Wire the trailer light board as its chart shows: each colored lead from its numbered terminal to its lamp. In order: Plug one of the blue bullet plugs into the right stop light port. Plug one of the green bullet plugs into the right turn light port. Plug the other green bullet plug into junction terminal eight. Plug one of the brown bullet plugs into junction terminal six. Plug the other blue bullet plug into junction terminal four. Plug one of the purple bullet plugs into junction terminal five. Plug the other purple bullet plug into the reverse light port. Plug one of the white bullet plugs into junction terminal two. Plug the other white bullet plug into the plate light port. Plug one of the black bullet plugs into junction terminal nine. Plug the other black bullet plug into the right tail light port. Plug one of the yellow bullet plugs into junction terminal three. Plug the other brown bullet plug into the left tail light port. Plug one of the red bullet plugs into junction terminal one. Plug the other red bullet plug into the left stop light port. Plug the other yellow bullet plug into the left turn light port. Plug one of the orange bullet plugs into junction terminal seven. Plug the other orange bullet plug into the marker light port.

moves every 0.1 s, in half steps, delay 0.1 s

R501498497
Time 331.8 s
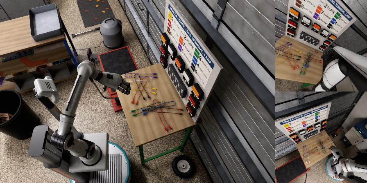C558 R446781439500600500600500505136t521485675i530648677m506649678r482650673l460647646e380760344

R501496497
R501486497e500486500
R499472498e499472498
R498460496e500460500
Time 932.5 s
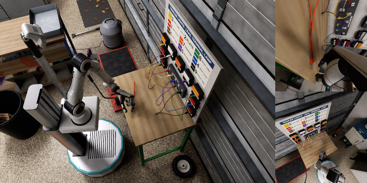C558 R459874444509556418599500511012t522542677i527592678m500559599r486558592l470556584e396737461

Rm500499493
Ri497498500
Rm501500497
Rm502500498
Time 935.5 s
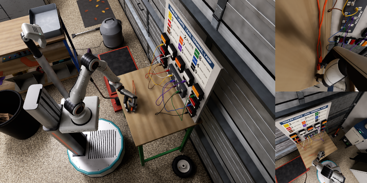C558 R463884450497556417600500496010t522542677i521590678m508557590r486557594l469556584e406748471

R508502516501514502500
R506504513501510502500
R503502507
hold
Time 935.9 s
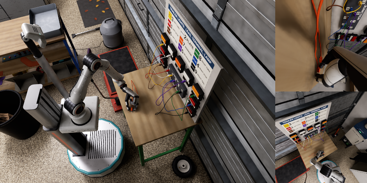C558 R464884453489556418599500486010t522542677i521590678m508557590r486557594l469556584e408750472

hold
hold
R503502501t500504500i501496500m501505515
R505500502t500505500i501494500
R505500502t500505500
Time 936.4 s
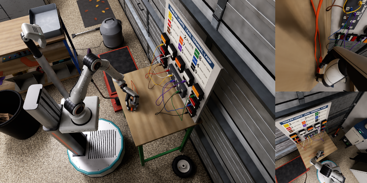C558 R465884453489556418599500486009t522544677i521590678m509558598r486557594l469556584e408751473

Rt500505500i501494500
R499502498t500504500i501493500
Rt499504500
Rt499504500i501491499
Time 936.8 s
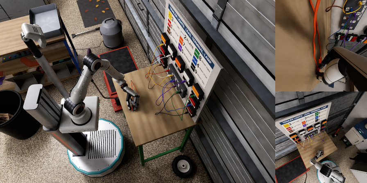C558 R465884453489556418599500486003t522549677i522586679m509562605r486557594l469556584e408751472

Rt499505500i501490499
R497504499499500503500t500505500i501490499
Rt501507497i502488496m500500499r500500499l501500499
Rt502515494i503481492m500500495r500500496l501500496
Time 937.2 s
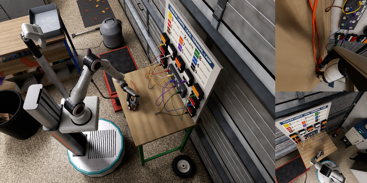C558 R465884454489556418599500486000t521551678i522582680m509562605r486557594l469556584e409751472

Rt502523491i504476490
Rt502523492i504478491m500500495r500500496l501501496
R498504496m500500496r500500496l501501496
Rm500500496r500501496
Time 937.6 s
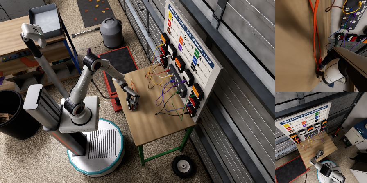C558 R465884454489556418599500486000t521552676i523580679m509562600r486557589l470556580e408751473

Rm500500496r500501496l500501497
Rm500500496r500501496l500501497
Rm500500496r500501496l500501497
Rm500500496r500501496l500501497
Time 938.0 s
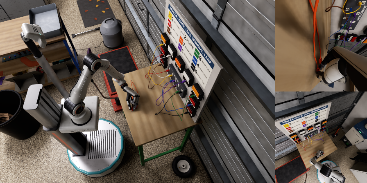C558 R465884454489556418599500486000t521552676i523580679m509562595r486558584l470558576e408751472

Rm500500496l500501497
Rm500501497r499502498l500501498
R497500495
R497498493
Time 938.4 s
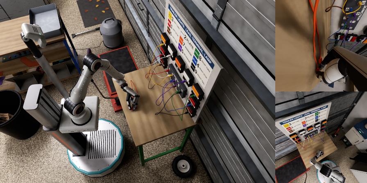C558 R465884454489556418599500486000t521552676i523580679m509563590r486559580l469559573e408751472

R496496487t503522493m500501499r500502499
R494496483
R492498479t502518494i503481493
R492502479t502512496i502487496m500500499
